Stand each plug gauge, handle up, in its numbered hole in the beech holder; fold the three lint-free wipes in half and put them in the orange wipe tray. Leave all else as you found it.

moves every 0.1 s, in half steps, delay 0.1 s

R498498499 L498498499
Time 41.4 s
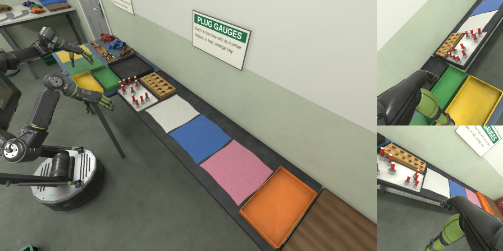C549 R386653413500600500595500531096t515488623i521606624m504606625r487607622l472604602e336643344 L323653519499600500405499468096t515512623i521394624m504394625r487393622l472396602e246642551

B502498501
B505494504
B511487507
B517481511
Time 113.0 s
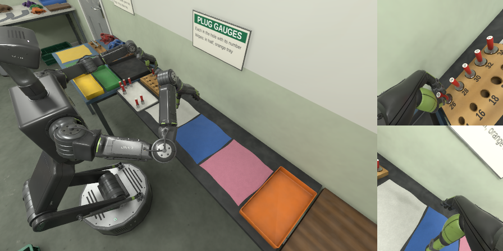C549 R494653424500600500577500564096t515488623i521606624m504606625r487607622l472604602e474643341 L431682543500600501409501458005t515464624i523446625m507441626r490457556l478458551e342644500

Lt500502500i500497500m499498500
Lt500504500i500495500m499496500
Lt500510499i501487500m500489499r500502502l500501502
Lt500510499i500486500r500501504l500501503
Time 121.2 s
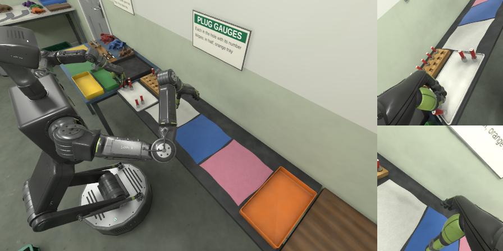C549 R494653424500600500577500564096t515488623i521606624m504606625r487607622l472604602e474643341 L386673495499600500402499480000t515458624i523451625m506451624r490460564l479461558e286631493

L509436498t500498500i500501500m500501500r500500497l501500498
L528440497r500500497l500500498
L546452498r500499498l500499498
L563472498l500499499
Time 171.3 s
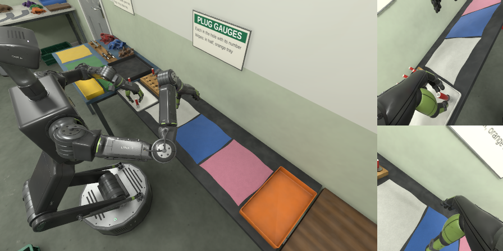C549 R495653424500600500577500564096t515488623i521606624m504606625r487607622l472604602e474643341 L416682460499600500402500479027t515474624i524433625m506432626r490460566l478461560e332655498

Lt500495500i500504501m500506500
hold
Lt500495500i500505500m500506500
Lt500496500i500507500m500506500
Lt500496500i500507500m500506500
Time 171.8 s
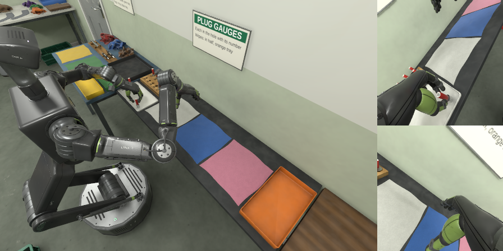C549 R495653424500600500577500564096t515488623i521606624m504606625r487607622l472604602e474643341 L416682460499600500402500479018t515470624i524436626m506437626r490460566l478461560e332655498

Lt500496500i499506500m500506500
Lt500496500i499507499m500501499
Lt500501500i500507500
Lt500496499i500502499m500504498
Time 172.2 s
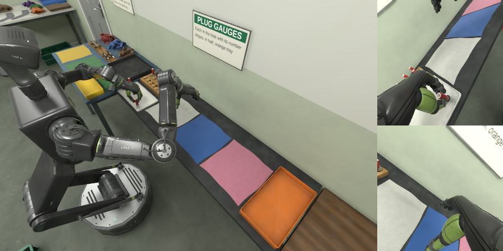C549 R495653424500600500577500564096t515488623i521606624m504606625r487607622l472604602e474643341 L416682460500600500402500479009t515467625i524444626m506442626r490460566l478461560e332655498

Lt501489497i499503498m500508498r500500498l501500498
Lt501486495i498503497m500508497r500500497
Ll501499497
Lt500487496i499504499m499509497r500500497
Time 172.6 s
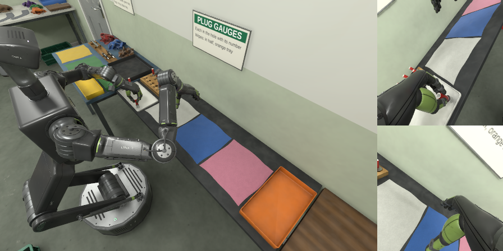C549 R495653424500600500577500564096t515488623i521606624m504606625r487607622l472604602e474643341 L416682460499600500402500479006t516466624i523447625m507443626r490460564l479461558e332655498

Lr500500497l501500497
Lt500488497l500500498
Lr500500497l500500498
L498494499i499504498m500508496l500500498
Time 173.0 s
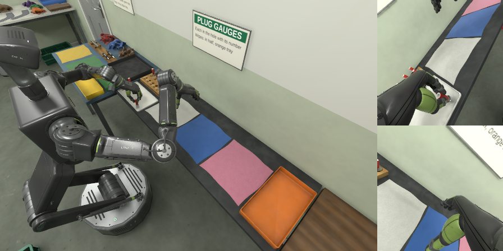C549 R495653424500600500577500564096t515488623i521606624m504606625r487607622l472604602e474643341 L416682460500600500402500479006t516465624i523447625m506443626r490460561l479460555e332655498

L498486499
L499472498r500499497l500499498
L499460498
L498448499
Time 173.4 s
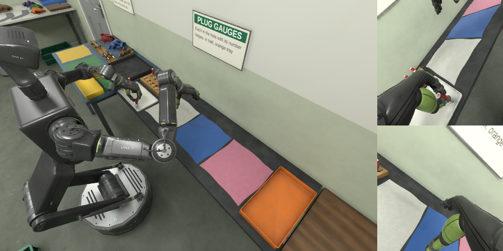C549 R495653424500600500577500564096t515488623i521606624m504606625r487607622l472604602e474643341 L416679460500600500402500479006t516465625i523447625m506443626r490460559l479460553e333653498

L500438500t500486495m499509495r499499499l500499499
L501434502t500484494i499505498m499510495
L504432507t500483494i499506498m499511495r500499499
L512440526m500511495r500498499
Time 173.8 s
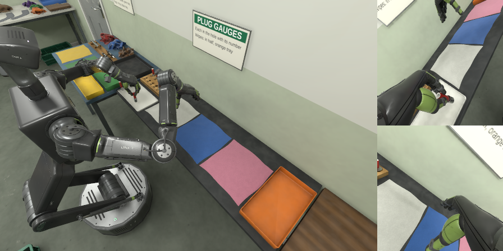C549 R495653424500600500577500564096t515488623i521606624m504606625r487607622l472604602e474643341 L416667460500600500402500479005t516465624i523447625m506443626r490459557l478459551e337648500

L519456544
L526476558m500512494
L530490566
L532496568
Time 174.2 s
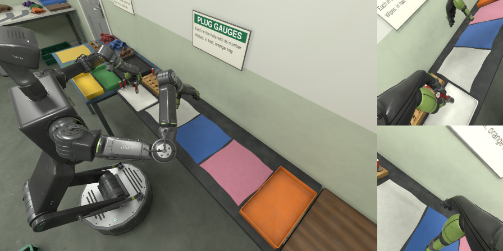C549 R495653424500600500577500564096t515488623i521606624m504606625r487607622l472604602e474643341 L421657469499600500402499479004t516464624i524448625m506443626r490457556l478458551e339642501

L532496566
L531496564
L531498564
L530498566
